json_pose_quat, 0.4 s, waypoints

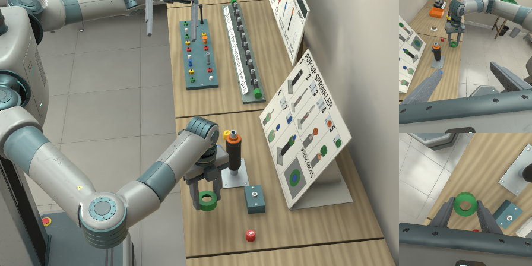R 584 -335 65, 0 0 -100, 91 40 0, 56. L 536 92 351, -11 -81 -58, -95 -9 31, 128. Camera 522 -1356 1258, 4 74 -67, 99 -10 -5
{"right": {"position": [0.584, -0.335, 0.065], "rotation": [0.002, 0.546, 0.838, 0.000], "gripper": 0.056}, "left": {"position": [0.536, 0.092, 0.351], "rotation": [0.397, 0.703, -0.544, 0.230], "gripper": 0.128}}

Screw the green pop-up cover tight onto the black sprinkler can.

{"right": {"position": [0.648, -0.238, 0.197], "rotation": [-0.001, 0.331, 0.944, -0.001], "gripper": 0.050}, "left": {"position": [0.537, 0.093, 0.351]}}
